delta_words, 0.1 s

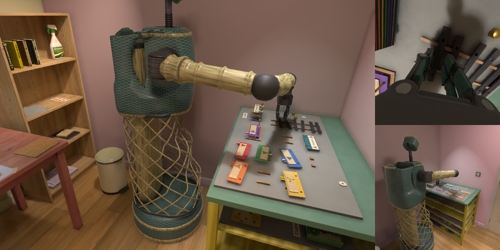R 586 570 1321, 0 100 0, 97 0 -24, 30. Base. Camera 632, 0 43 90, 100 0 0

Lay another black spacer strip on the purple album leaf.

R down 13 away 1 close 6 B500500500
